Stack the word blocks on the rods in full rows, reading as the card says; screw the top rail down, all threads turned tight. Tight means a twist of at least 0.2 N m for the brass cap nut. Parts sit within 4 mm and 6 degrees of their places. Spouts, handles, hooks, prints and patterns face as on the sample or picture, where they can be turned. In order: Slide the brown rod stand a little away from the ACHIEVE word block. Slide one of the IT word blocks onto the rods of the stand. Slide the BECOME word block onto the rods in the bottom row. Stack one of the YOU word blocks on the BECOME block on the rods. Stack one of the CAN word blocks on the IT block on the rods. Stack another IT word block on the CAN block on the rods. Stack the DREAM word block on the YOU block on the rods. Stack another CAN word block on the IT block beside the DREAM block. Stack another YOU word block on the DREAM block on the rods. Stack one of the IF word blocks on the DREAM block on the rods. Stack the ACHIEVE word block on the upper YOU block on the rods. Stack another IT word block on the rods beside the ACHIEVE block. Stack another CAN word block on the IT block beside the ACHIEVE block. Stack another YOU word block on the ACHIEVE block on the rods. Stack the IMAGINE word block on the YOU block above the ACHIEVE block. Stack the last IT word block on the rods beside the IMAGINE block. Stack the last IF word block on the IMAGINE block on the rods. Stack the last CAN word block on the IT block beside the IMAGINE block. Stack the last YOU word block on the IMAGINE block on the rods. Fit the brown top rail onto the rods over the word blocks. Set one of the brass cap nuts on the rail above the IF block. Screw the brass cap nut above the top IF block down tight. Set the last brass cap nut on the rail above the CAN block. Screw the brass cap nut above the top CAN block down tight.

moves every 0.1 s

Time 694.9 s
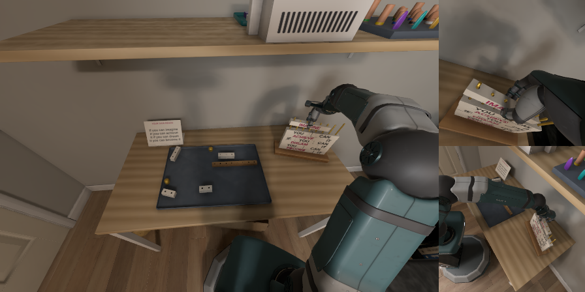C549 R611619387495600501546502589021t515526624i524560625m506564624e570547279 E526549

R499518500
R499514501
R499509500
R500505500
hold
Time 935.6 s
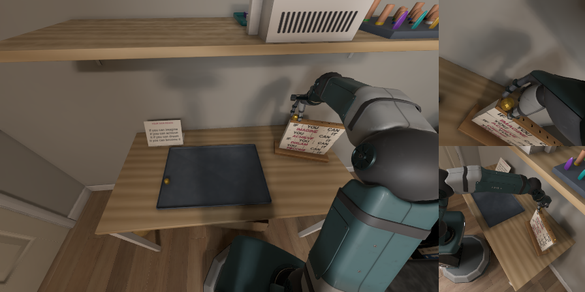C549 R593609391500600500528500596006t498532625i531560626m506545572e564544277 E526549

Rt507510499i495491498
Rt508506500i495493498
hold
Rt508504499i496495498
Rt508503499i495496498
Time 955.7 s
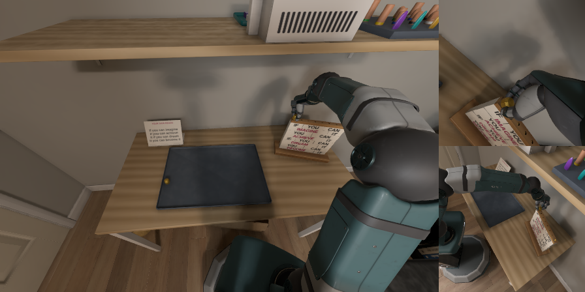C549 R593609390515599499507500600020t515528625i521564626m504563625e563544277 E526549

Rt502520492i499491495m500500497
Rt503531486i499483492m500496496
Rt503531486m500493496
Rt503530486i499480492
Rt503532486i498478492m501491497
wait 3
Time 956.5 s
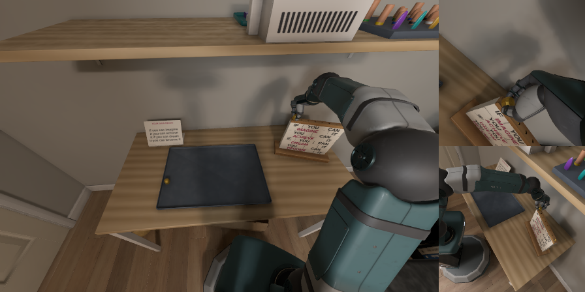C549 R593609390515599499508500600017t516531624i522564625m504562624e563544277 E526549

R500499501500504503500
R501499501501508506500
R502499502501510507500
R502499501501510507500
R502499501502510507500
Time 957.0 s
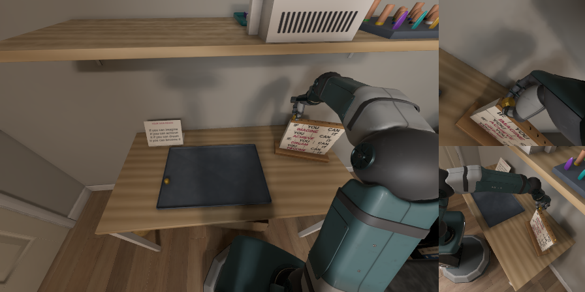C549 R593609390506600498520500598017t513531624i522563625m504562624e564545278 E526549

R502499500502511507500t506533485
R503499500502511507500
R503499500503511507500
R503499500503511507500t509533485
R503499500503510507500
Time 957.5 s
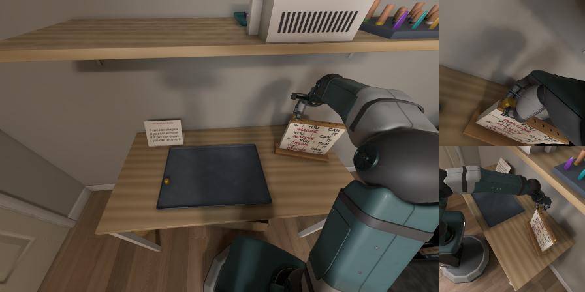C549 R593609390494600503537500593016t510531623i522562625m504563624e564544277 E526549

R503499500502507504500
R502499500501503502500t512533485
hold
Rt514533485
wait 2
Rt507518494i499490496m500495498
Rt499500500i500499500m500499500
Rt500498500i500502500m500502500
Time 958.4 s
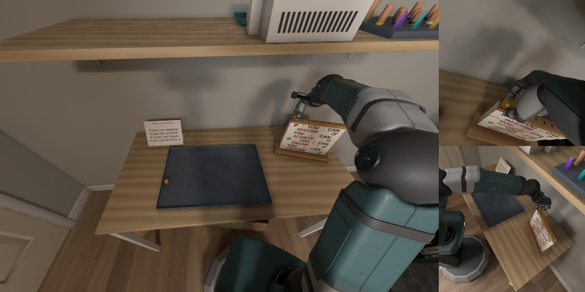C549 R593609390490599505542500591018t509531623i523563625m504564624e564544276 E526549

Rt500496500i500504500m500504500
R502500500t502494500i499506500m500507500
Rt505494500i499506500m500504501
Rt505497500i499503500m500501501
hold
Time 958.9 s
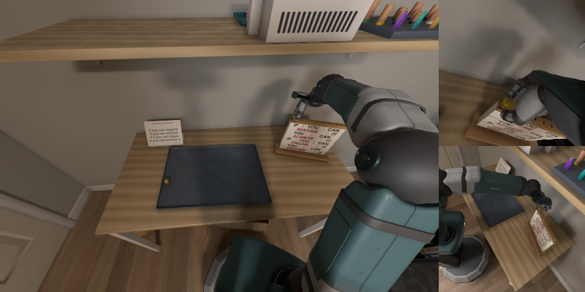C549 R593609390490599505543500590032t513523624i522570625m504570625e564544276 E526549

hold
hold
R499500500499492494500m500501500
R498500500497483488500
R497500501496479485500
R497500501497479485500
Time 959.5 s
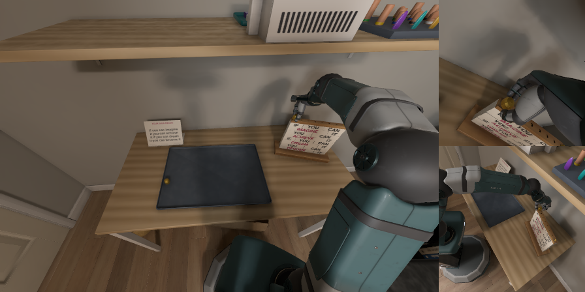C549 R593609390503600501525498597031t514524624i522570625m504570625e564544277 E526549

R497500500497480486500t501501501
R497500500497483488500
R498500500498489492500
hold
hold
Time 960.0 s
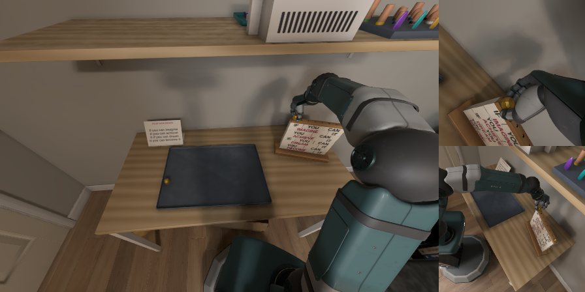C549 R593609390520598500500500600030t515524625i522570625m504570625e563544277 E526549

hold
Rt500506500i500495500m500495500
Rt500511500i500489500m500488500
Rt500508500i500489500
Rt500503499i499501500m500501500
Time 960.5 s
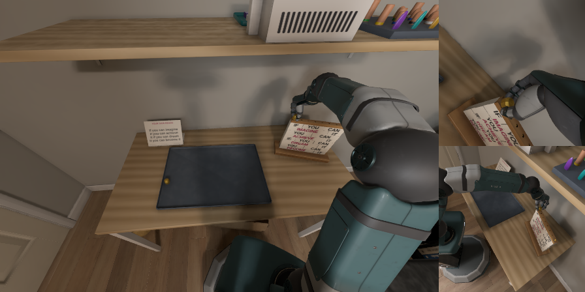C549 R593609390520598500500500600020t515528626i522564626m504562626e563544277 E526549

Rt502517494i499494497m500500498
Rt503529488i499486493m500496496
Rt504532485i499481492m500492495
Rt503532486i499480492
Rt503533485i499478491m501490496
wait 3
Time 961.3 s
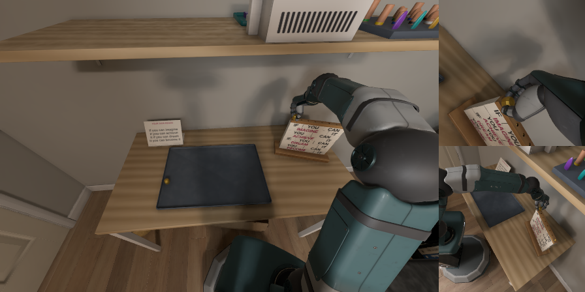C549 R593610390520598500500500600017t516531624i523564624m505562624e563544277 E526549

R500499502500504503500
R500499502501508506500
R501499502501510507500
R501499501501510507500
R501499501501510507500
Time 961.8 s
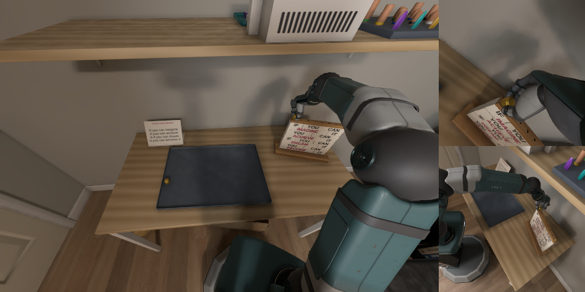C549 R593609390511599499513500599017t515531624i524563624m505562624e564544278 E526549

R501499501501510507500
R502499501502510507500
R502499501502511507500t507534485i496480492m500491497
R502499500502511507500
R502499500503511507500
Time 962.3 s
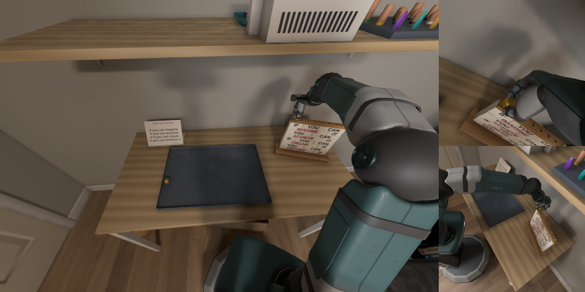C549 R593609390498600500531500595017t511531624i521563624m504563624e564544277 E526549

R503499500503511507500
R503499499503511507500t511534485
R504499499503511507500
R504499499503510506500t514534485
R503500499502506504500
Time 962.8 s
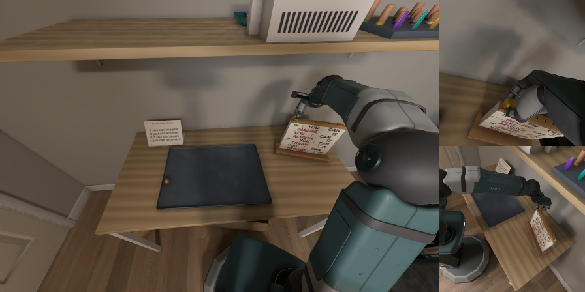C549 R593609390487599507547500588016t508532623i520562624m504564625e564544276 E526549

R503499499501503502500
Rt516534485m500488496
hold
hold
Rt517528489i500484494m501492497
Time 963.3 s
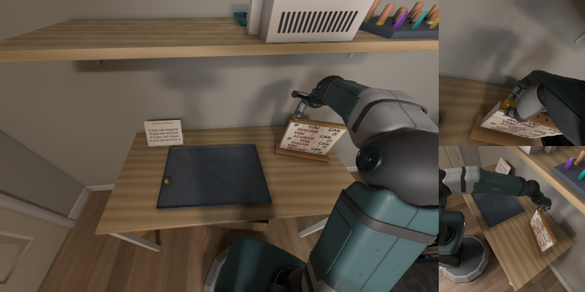C549 R593609390486599508548500588017t509532623i520563625m503564625e564544276 E526549

Rt517521493i500489496m501494498
Rt514514496i499492498m501496499
Rt510511497i498494498m500497499
Rt504507498i499496498m500497499
Rt498504499i500497499m500498500
Rt497503500i500498500
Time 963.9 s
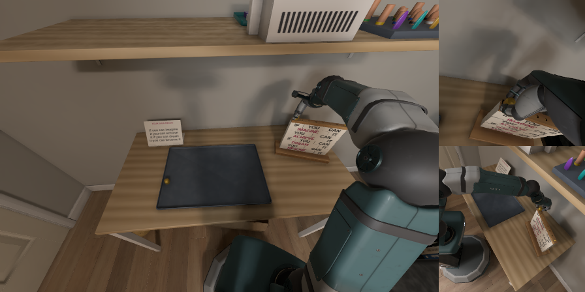C549 R593609390486599508549500587017t520533624i521564625m504565625e564544276 E526549

Rt497502500i500498500
Ri500499499
Rt499501500i500499500m500499500
Rt500501500i499500500m500500499
Rt500498500i500502500m500502500
Rt500496500i500504500m500504500
Rm500504500
Rm500502500
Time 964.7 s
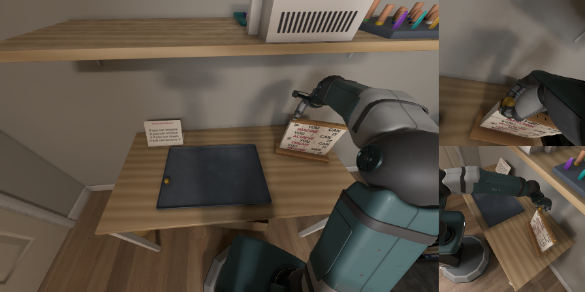C549 R593609390486599508549500587026t519528625i521568625m504569625e564544276 E526549

Rt498497500
Rt497497500
hold
Rt498498500
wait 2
R500491500t499500500
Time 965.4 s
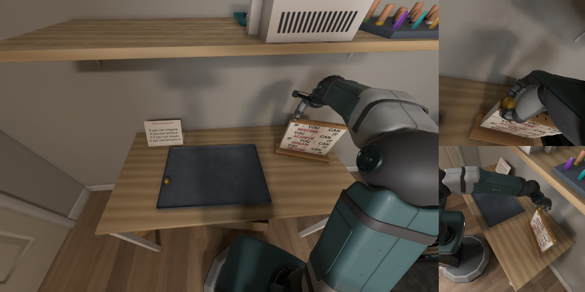C549 R593609390486599508549500587030t516524625i521569625m504570625e564544276 E526549

R500482500
R500480500
R500484500
R500491500
R500496500
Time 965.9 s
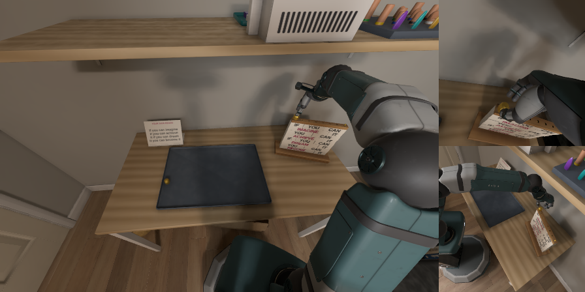C549 R593601390486599508549500587030t515524625i521569625m504570625e564543275 E526549

hold
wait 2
Rt500496500i499506501m501496498
Rt500485501i498518502m501483486
Rt500473501i496528501m501477470
Rt500470499i495526498m502480459
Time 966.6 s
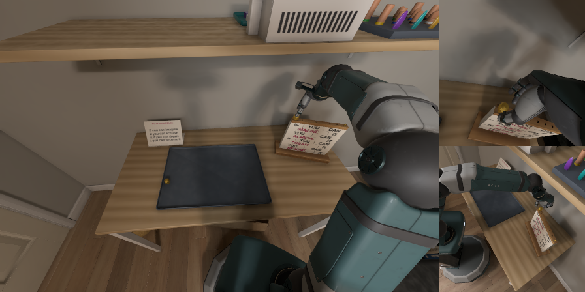C549 R593601390486599508549500587045t515510626i519587628m505553610e564543275 E526549

Rt500477497i496519496m501492468
hold
Rm500498493
Rm500499495
Rt500505501i500494501
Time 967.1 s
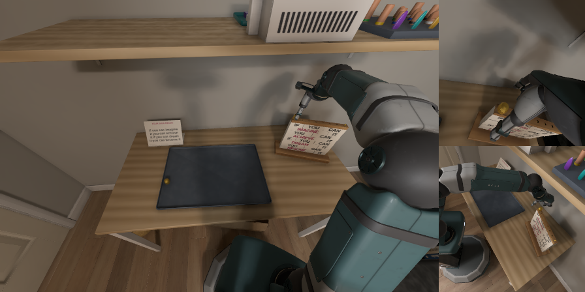C549 R593601390486599508549500587072t515488623i515605624m506543577e564543275 E526549

R495497499500499500500t500516501i500488501
R489495498500498500500t500516501i500487501
R476500497500496500500t500512500i500491499
R465509496500494500500t500512500i500490500
R455515494500493500500t500514500i500488500
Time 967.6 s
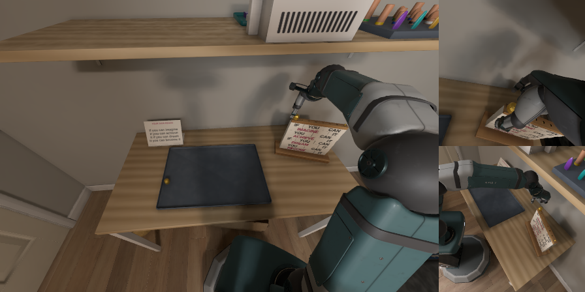C549 R586601389486599507545500589047t515505624i516590625m506544575e561542272 E526549

R450517493500492501500t500513500i500488500
R447517492500491501500t500510500i500489500
R447517491500491501500t500501500i500498500m500500499
R447517490500491501500t500501500i500498500m500500498
R447517489500491501500t500498500i500498500m501500500
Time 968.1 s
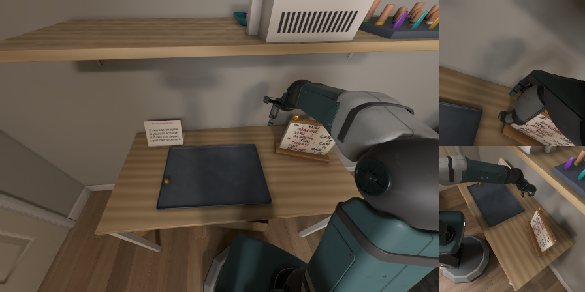C549 R558611385484599505530500595027t515519625i516576626m506544574e555539268 E526549

R446518489500490501500t500501500i500496500m500500499
R447517488500490501500t500503500m500500501
R447517487500490501500i500497499m500500499
R447517486500490501500t500501500i499499500m500500501
R447518485500490501500t500501500
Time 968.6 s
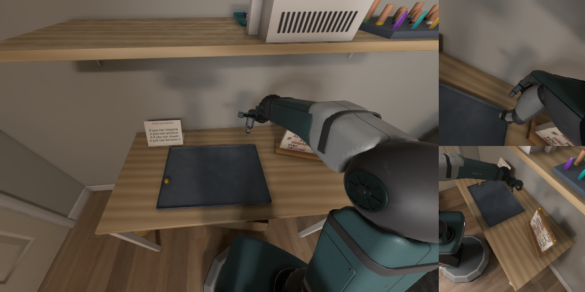C549 R534619379483598503515500599022t515521625i516572625m506543573e549538266 E526549

R448518485500490501500
R448517484500490501500
R448517483500490501500
R448518481500490501500
R449517481500490501500
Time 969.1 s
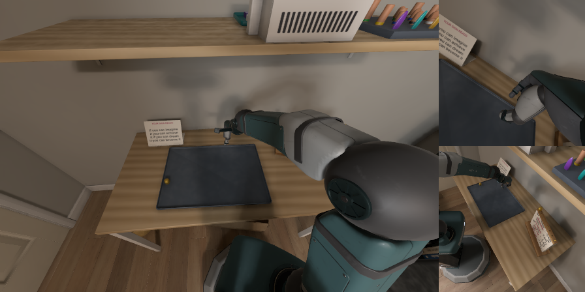C549 R508628371482598500496500600022t515521625i515572626m506543574e543539266 E526549

R449517480500490501500
R449517479500490501500
R449518479500490501500
R450518478500490501500
R450518477499490501500
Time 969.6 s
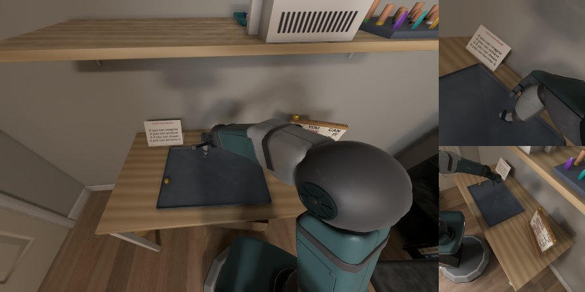C549 R483638361481598496478500598022t515521625i515572626m506543574e535541269 E526549

R451517476500490501500
R451517475500490501500
R452517475500490501500
R452517474500490501500
R453518474499491501500
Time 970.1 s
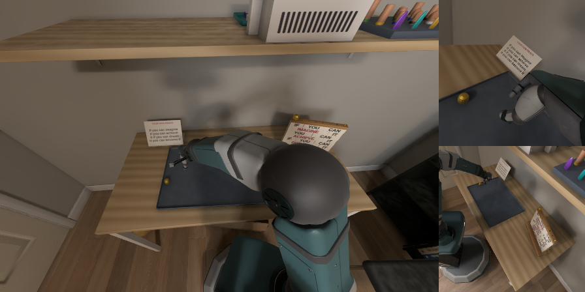C549 R456648348482598492459500591022t515521625i515572626m506543574e525545271 E526549

R457517475499492501500
R461515477500492501500
R469512480500493501500
R476510484500495500500
R486509490
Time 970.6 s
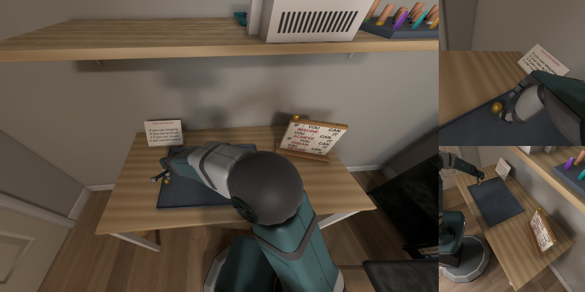C549 R438655337483598489448500585022t515521625i515572626m506543574e515550272 E526549

R493508495
R498504498500500501500
hold
hold
hold
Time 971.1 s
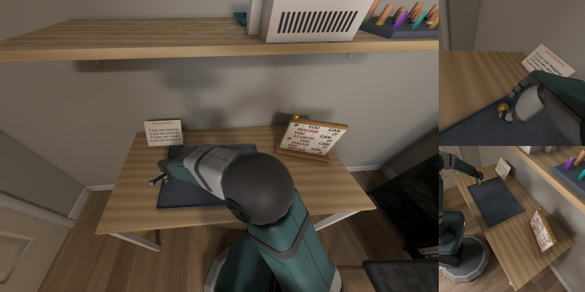C549 R436657336482598489447500585022t515521625i515572626m506543574e514551273 E526549

R500506501
R501512501
R501516501
R501516501
R501513500500500500500
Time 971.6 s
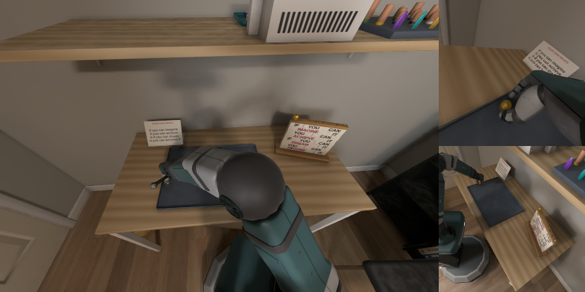C549 R436663336482598489448500585022t515521625i515572626m506543574e512554275 E526549

R500509500
hold
R500501500
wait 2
Rt500505500i500494500
hold
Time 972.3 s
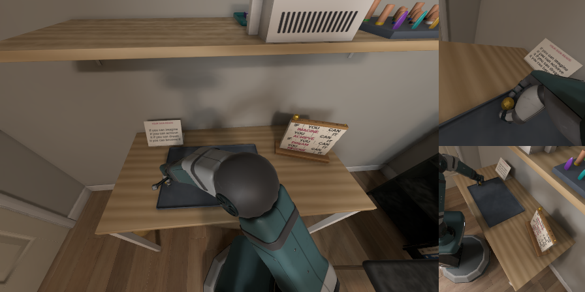C549 R436666336482598489448500585020t515522625i515571626m506543574e511555275 E526549

Rt500505500i500493500
Rt500505500i501493500
Rt500505500i501493500
Rt500501500i500497500
Rt500504499i500494498m500500499
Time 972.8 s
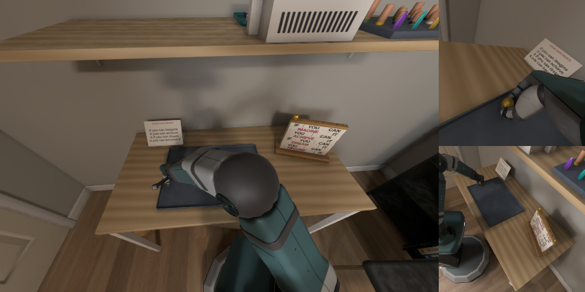C549 R436665336482598489448500585012t515527625i515564626m506543574e511555275 E526549

Rt501507498i501492497m500500497
hold
Rt500510498i501492498m500500497
Rt500509498m500500497
Rm500500497
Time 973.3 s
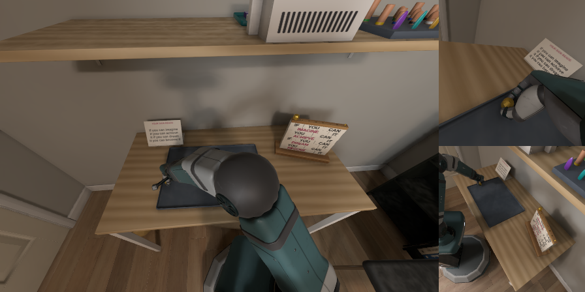C549 R436666336482598489448500585011t515528625i515563626m506544570e511555275 E526549

Rm500500497
R500495500
R501487501m500500497
R504482506500501500500
R511483514500503500500
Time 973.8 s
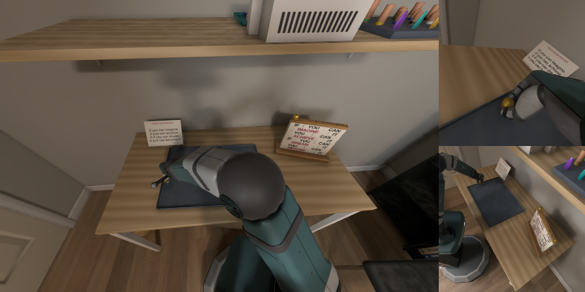C549 R437661337482598489448500585011t515528625i515563626m506544566e513553274 E526549

R519484524500506500500m500501498
R527483533500508500500
R533481538500509500500
R537481538500510500500
R539480538500510500500
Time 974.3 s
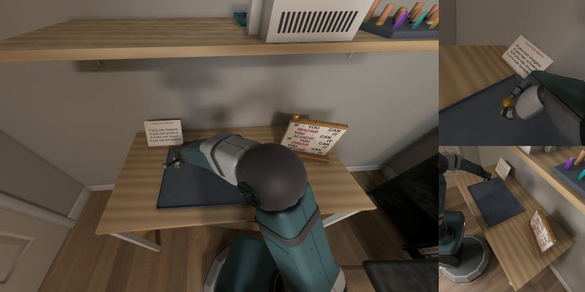C549 R450653353481598492461500592012t515528625i515563626m506545564e520550277 E526549

R540480537500510500500
R542481536500510500500
R543481534500509500500
R544481533500509499500
R545481531500509500500
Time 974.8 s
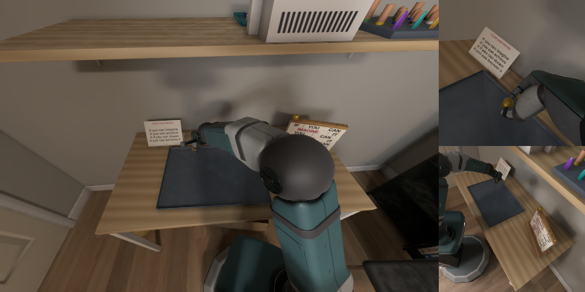C549 R469643369480598495476500597012t515528625i515563626m506545564e529548279 E526549

R546481530501510500500
R548481528501510500500
R549481526500509500500
R549481524500509499500
R550481522500509500500
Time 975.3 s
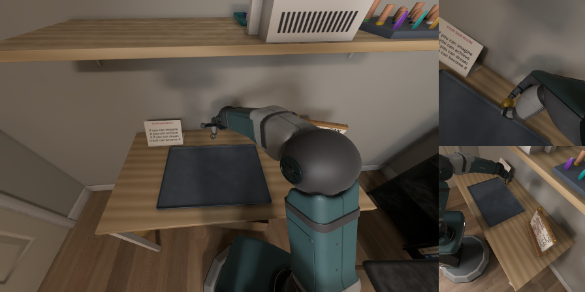C549 R493634384479598498493500600012t515528625i515563626m506545564e537547280 E526549

R551482521500510500500
R552481520500510500500
R552481517500509500500
R552481515500509500500
R553482514500509500500
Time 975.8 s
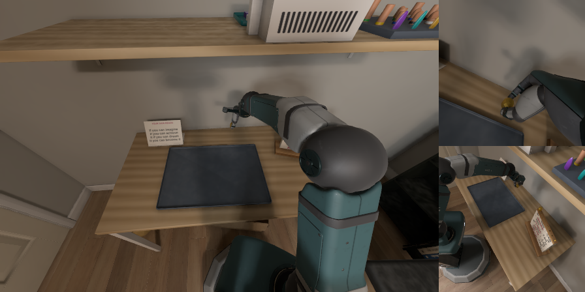C549 R521623395479598502512500599012t515528625i515563626m506545564e545546281 E526549

R554482512500509500500
R555481510500509500500
R554481508500509500500
R555482507500509500500
R555482505500509500500
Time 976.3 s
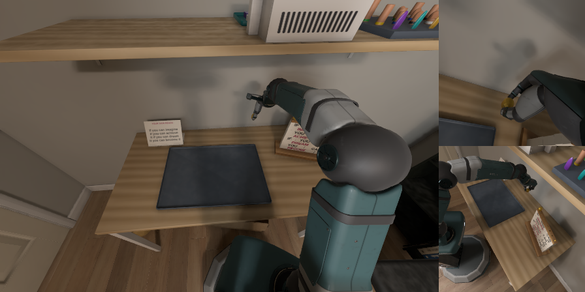C549 R548614400480598506528500596012t515528625i515563626m506545564e553546281 E526549

R555481502500509500500
R555481500501509500500
R555482499501509500500
R555483497500509500500
R554483496500509500500
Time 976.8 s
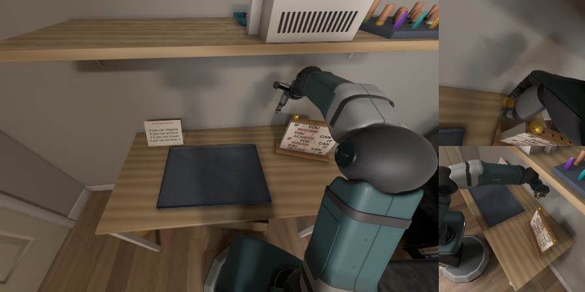C549 R576604400481598509544500590012t515528625i515563626m506545564e560546281 E526549

R550484494500508500500
R545487493500507500500
R544493492500507500500
R549497490500508500500
R554499487500509500500
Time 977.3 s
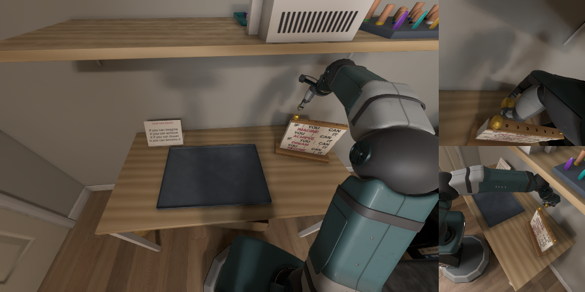C549 R600599396483598512557500582012t515528625i515563626m506545564e567547280 E526549

R556499485500509500500
R555499482500510500500
R554499480500510500500
R553499478500509499500
R552499478500509499500
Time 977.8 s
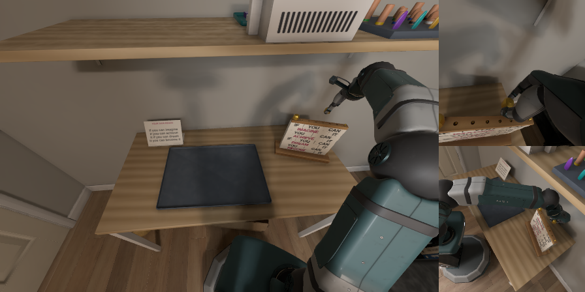C549 R628599387485598515570500571012t515528625i515563626m506545564e575548279 E526549

R548499478500509500500t502508498
R541500480500507500500
R530502484500505499500
R518506489500503499500
R509507494500502500500
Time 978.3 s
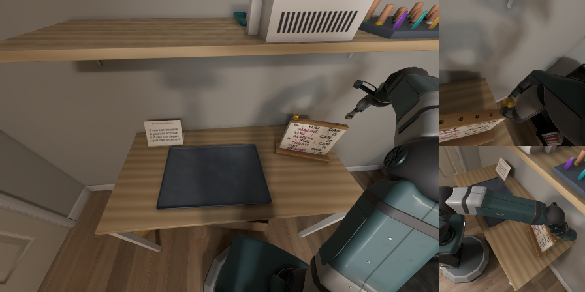C549 R646600379487598516578500563012t516528624i515563626m506545564e581549277 E526549

R504505498
hold
hold
hold
hold
R500501500
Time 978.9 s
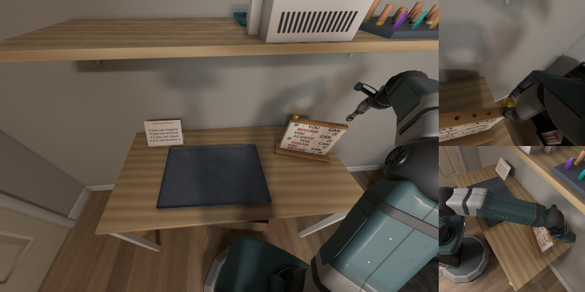C549 R647601378487598516578500562012t516528624i515563626m506545564e581549277 E526549

R500502500
R500504499
R500505499
R500505499t499508498
R500505499
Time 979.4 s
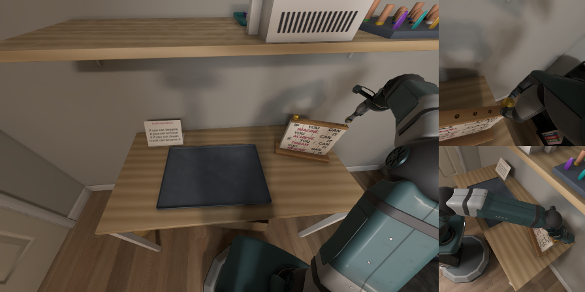C549 R647604378487598516578500562012t516528624i515563626m506545564e581549277 E526549

R500505499
R500505499
R500505499
R500504499
R500504500
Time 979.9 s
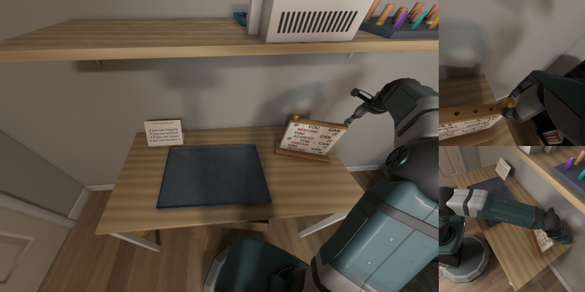C549 R647606377487598516578500562012t515528624i515563626m506545564e581549277 E526549

R500504500
R500504500
R500504499
R500503499
hold
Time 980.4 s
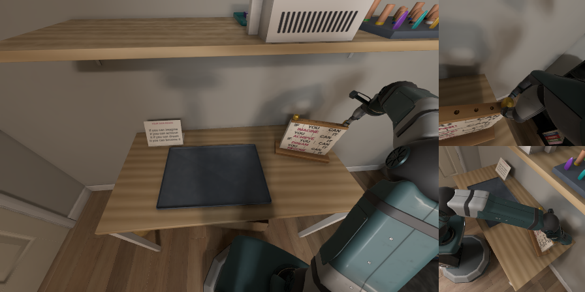C549 R647608377487598516578500562011t515528624i515564626m506545564e581549277 E526549

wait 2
R500500500t501504499i501495499
R500499500500499499500t499500500i500499500
R499499501497495497500t500498500i500502500
R499499501495490495500t500496500i500504500
R499500501493488493500
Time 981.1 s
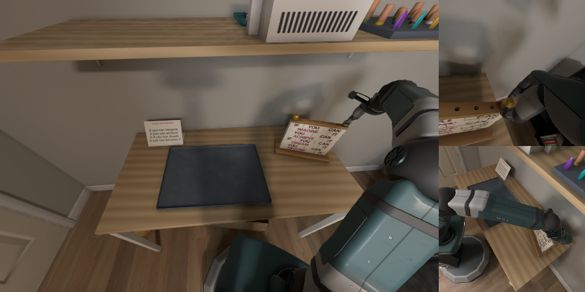C549 R647608378490599512574499568015t515526624i515566626m506545564e581550278 E526549

R499500501493487493500t500499500i500503500m500500501
R499500502493487493500t500501500m500499505
R499500502494488494500i500500499m500500504
R499500501496492496500m500499507
R499500500
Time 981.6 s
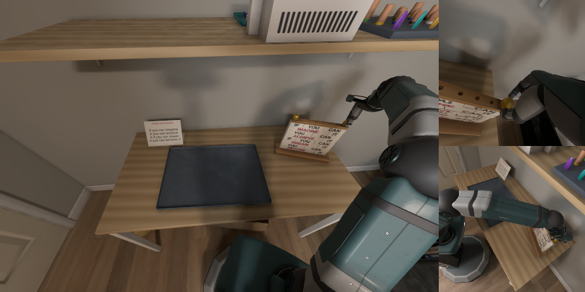C549 R647608378500600500558500581016t515525624i515568625m506544569e582551280 E526549

Rm500499504
Rm500500502
Rt500505500i500496500m500500502
hold
Rt500505500i500496500
Rt500501500i500499500
Rt500505499i500496499m500500499
Rt501507498i501494498m500500497
Rt500508498i501493498
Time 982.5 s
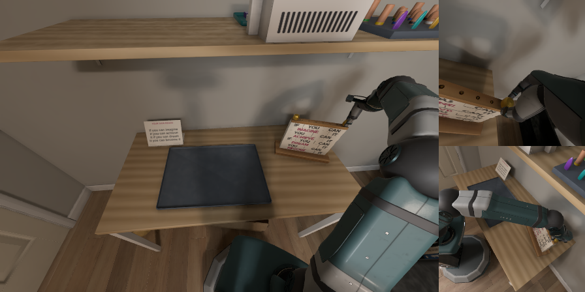C549 R647608378500600500558500582011t515528625i515565625m507543573e582551280 E526549

Rm500500497
Rm500500497
Rm500500497
R500500500m500500497
hold
Rm500500497
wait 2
